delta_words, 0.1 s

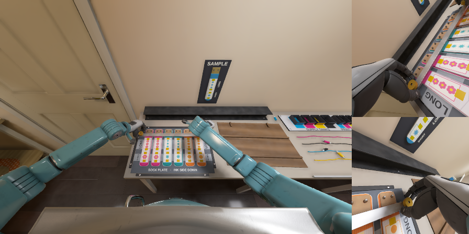R 174 593 374, 5 100 4, 77 -6 64, 29, tips 16 25 125, 24 68 125, 6 69 126. L -207 595 372, 2 100 4, -36 4 -93, 29, tips 16 -24 124, 24 -67 125, 7 -69 125. Base. Head 0 50. Camera 629, 0 77 64, 100 0 0

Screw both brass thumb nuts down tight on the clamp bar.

R right 1 ccw 27 open 1t500499500i500501500m500500500 L up 1 away 3 ccw 28 open 1t500499500i500499500m500500500 E500500
